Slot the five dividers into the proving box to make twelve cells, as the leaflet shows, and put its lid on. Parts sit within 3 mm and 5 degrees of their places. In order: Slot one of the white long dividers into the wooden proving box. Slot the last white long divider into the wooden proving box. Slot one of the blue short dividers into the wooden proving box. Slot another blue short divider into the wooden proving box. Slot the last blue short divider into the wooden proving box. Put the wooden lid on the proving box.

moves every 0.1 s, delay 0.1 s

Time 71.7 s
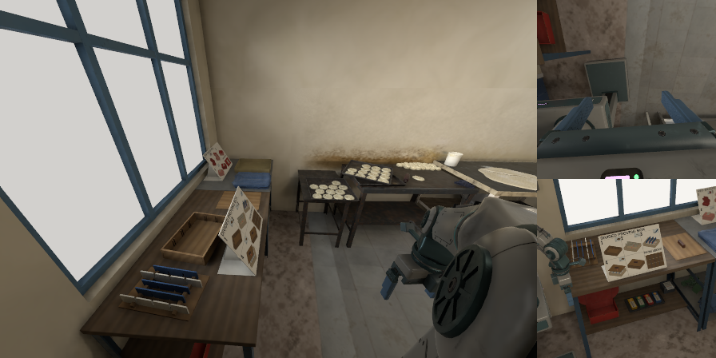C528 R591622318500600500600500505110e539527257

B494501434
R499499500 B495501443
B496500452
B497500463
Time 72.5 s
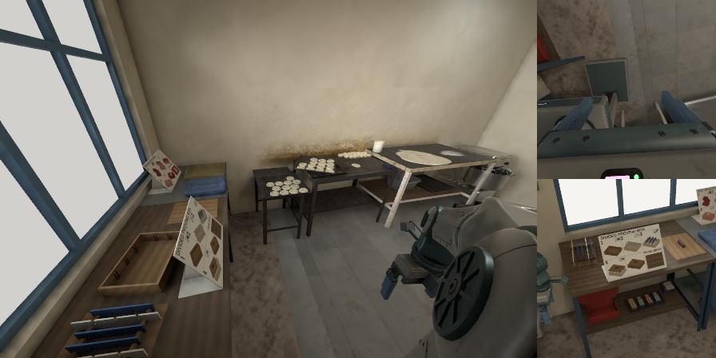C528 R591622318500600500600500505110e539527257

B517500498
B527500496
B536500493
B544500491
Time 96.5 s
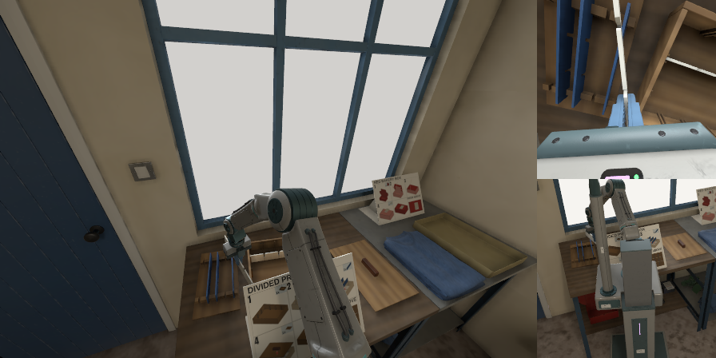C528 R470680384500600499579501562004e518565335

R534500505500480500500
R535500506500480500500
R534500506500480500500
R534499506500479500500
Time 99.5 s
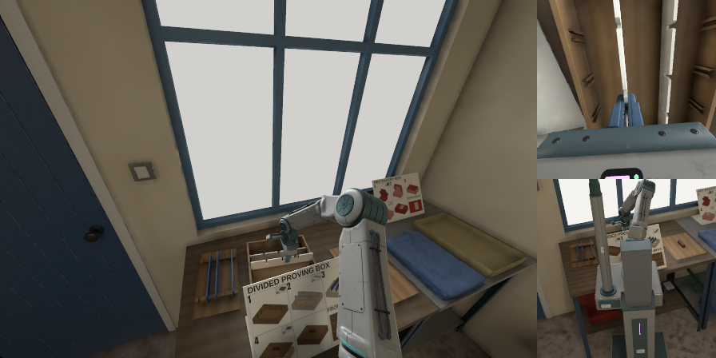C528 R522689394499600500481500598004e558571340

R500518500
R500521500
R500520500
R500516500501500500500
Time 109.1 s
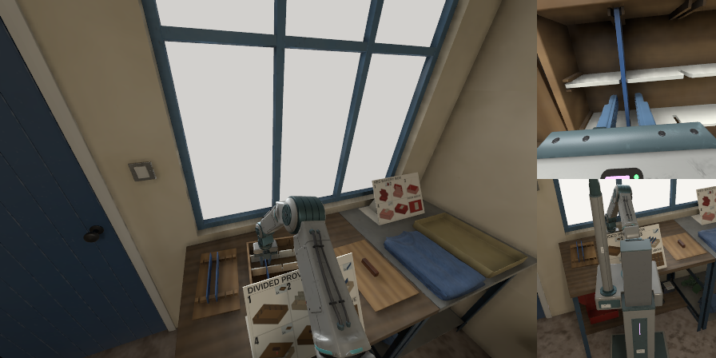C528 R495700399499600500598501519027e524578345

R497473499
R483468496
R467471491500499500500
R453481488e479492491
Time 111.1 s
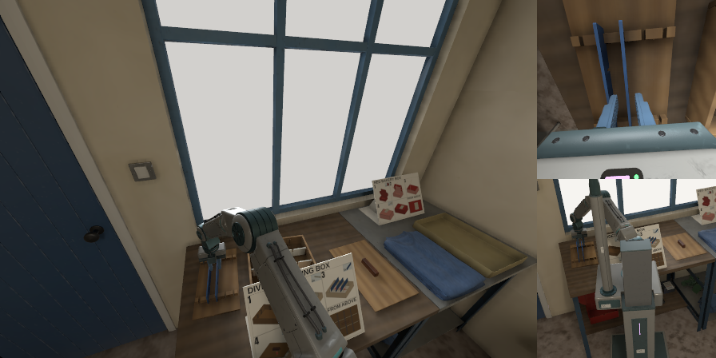C528 R439689383500600500597500522027e492581335

R501521500
R500522500
R501520499
R500515500
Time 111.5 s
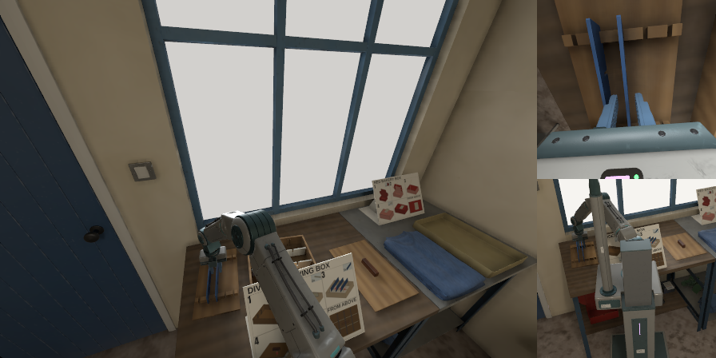C528 R439698383500600499597500522027e491586337

R500508500
hold
hold
hold
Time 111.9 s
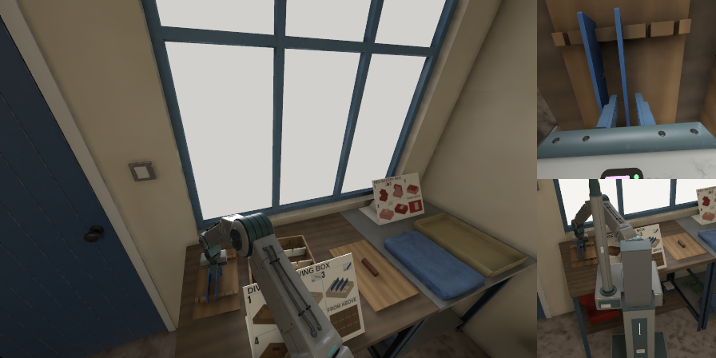C528 R439701383500600500597500522027e490588337

hold
R500500500500500500473
hold
hold
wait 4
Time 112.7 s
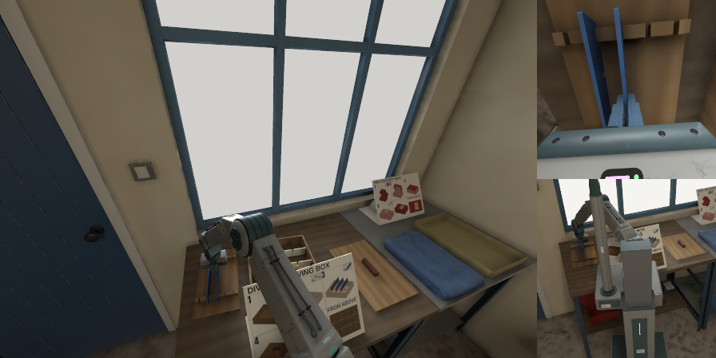C528 R439701383500600499597500522005e490588337

hold
R500497500
R500485500
R501471500
R506458501
R514453503
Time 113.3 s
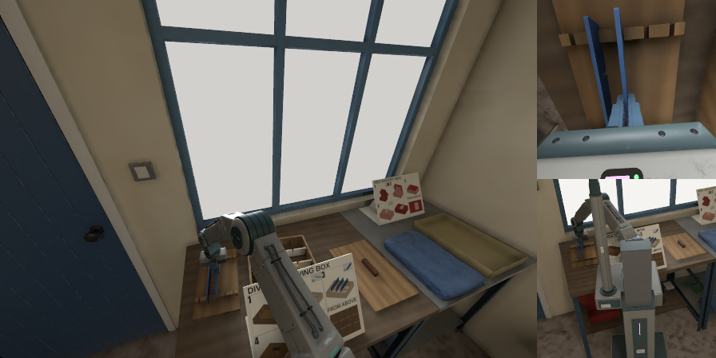C528 R439693383500600500597500522005e492581335

R531463508
R547478511500501500500e534476502
R557492513
R558497514499501500500
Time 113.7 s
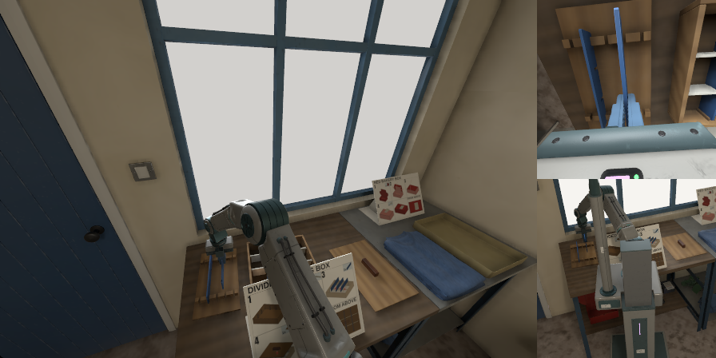C528 R450681386500600500598500522005e501572334

R558499514
R558500514500501500500
R558500513500501500500
R558500513
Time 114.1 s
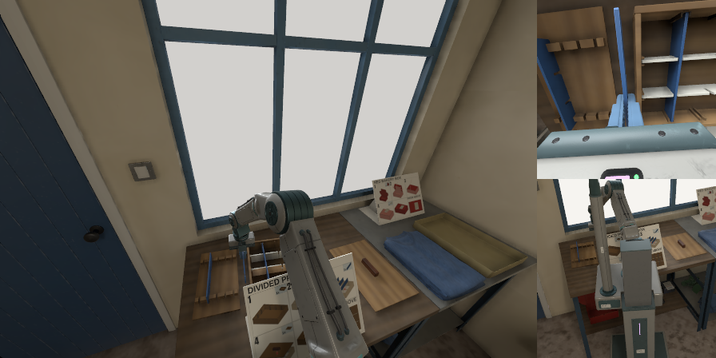C528 R476680393499600500598501521005e518567337

R558499514
R558500514500501500500
R558502513
R555504512
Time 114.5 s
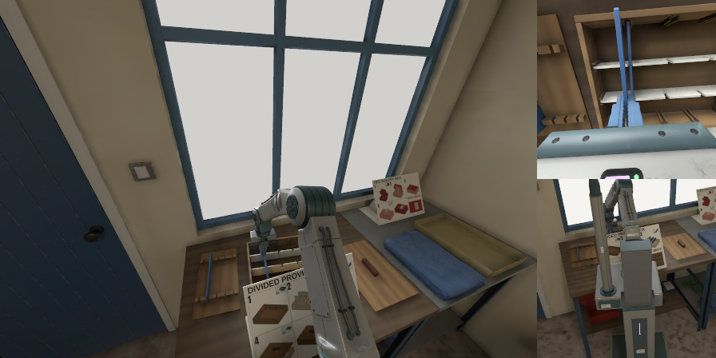C528 R499680399499600499598501520005e531565338

R542509509
R526511506
R511509503
hold
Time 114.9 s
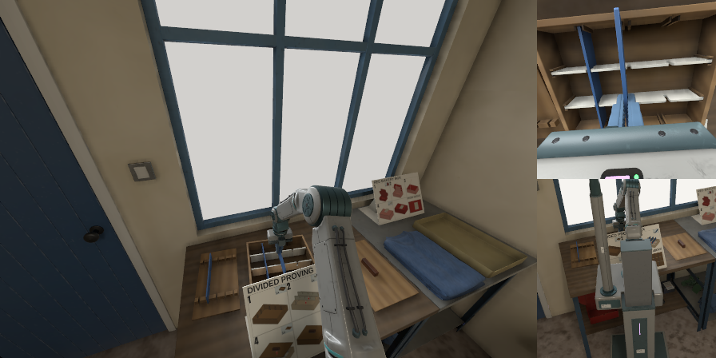C528 R514684402499600499598501520005e537568340

hold
R500500500500501500500
R500500500
hold
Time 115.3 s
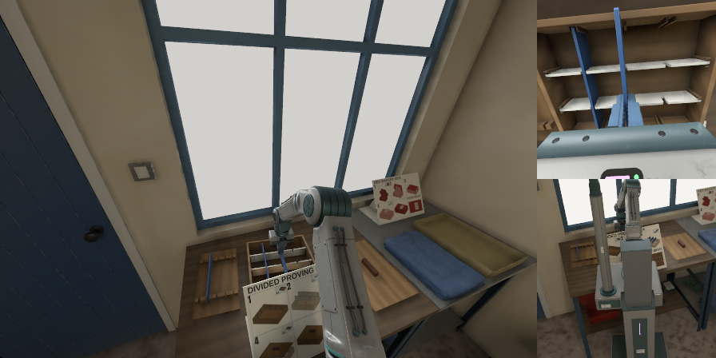C528 R514684402499600499598501519005e537568340

hold
R500500500
R500502501
R500505501
R500507500
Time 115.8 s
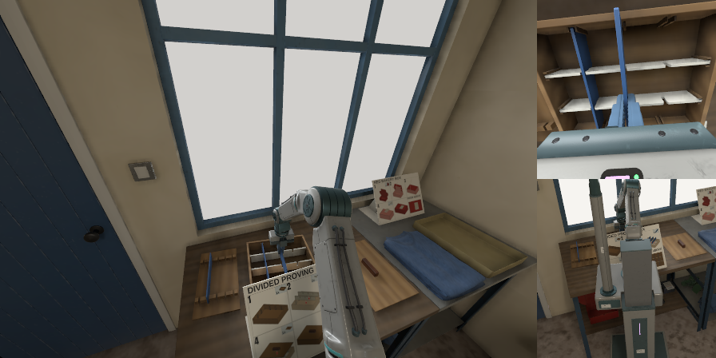C528 R514685403499600499598501519005e537568341

R500509500
R500510500
R500512500
R501514500
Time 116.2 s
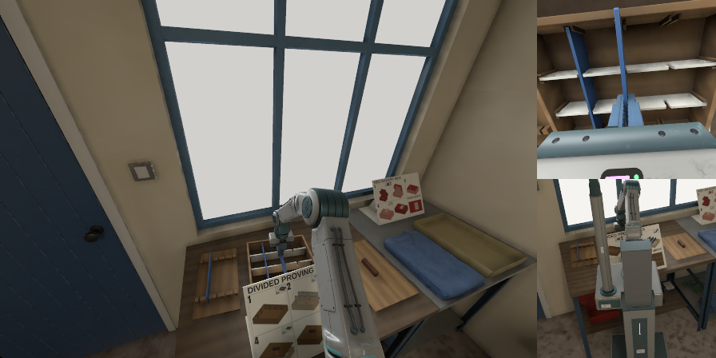C528 R514689402499600499598501519005e536571342

R501518500
R500520500
R500521500
R500518500
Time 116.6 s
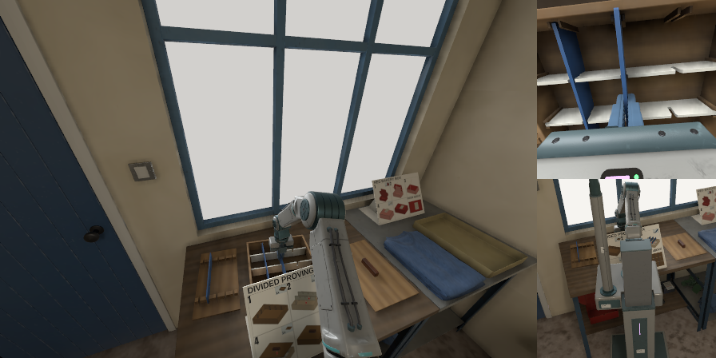C528 R514697403499600499598501519005e536575345

R500514499
R500509500
R500504500
hold
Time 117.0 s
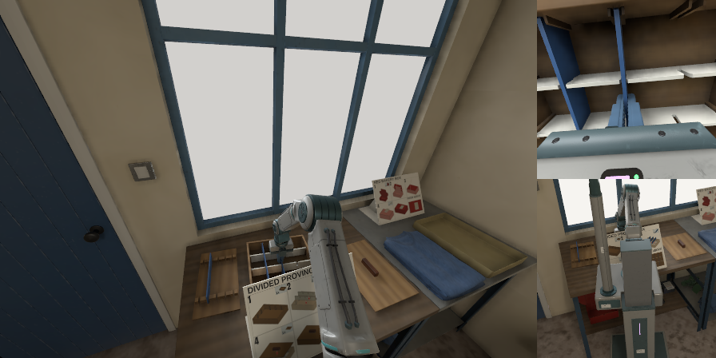C528 R514700403499600499598501519005e535578346

hold
R500501500500500500522
R500500500
R500498500
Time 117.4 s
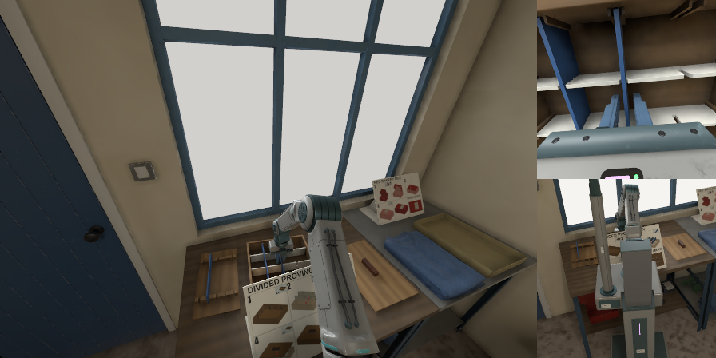C528 R514701403499600499598501519027e535578346

R500494499
R500483499
R497472499e504484491
R481467496
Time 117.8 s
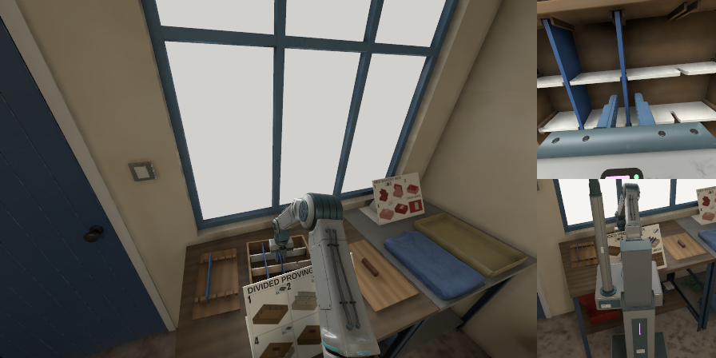C528 R514695402499600500598501519027e536574344

R463472491500499500500
R448482488
R443492487
R442498487
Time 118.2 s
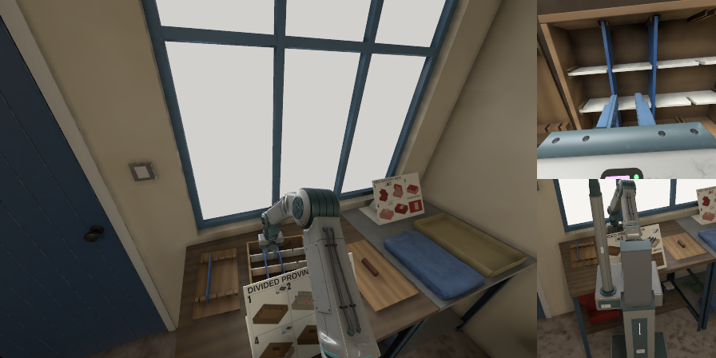C528 R496686398499600500598501520027e527569340

R441500487500499500500
R441500486
R442500486
R442500487500499500500
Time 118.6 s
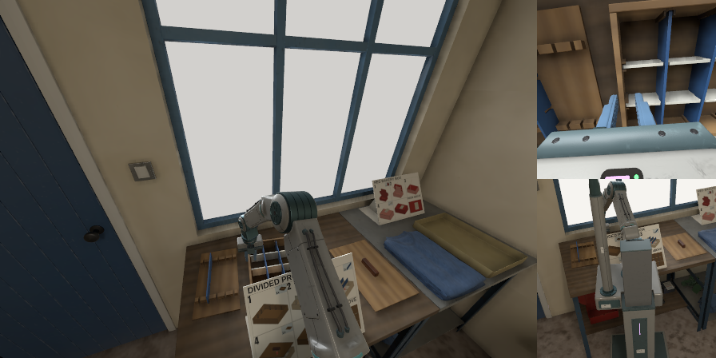C528 R473686392499600500598501520027e513571338

R441500487
R441500486
R442500486
R442501486500499500500
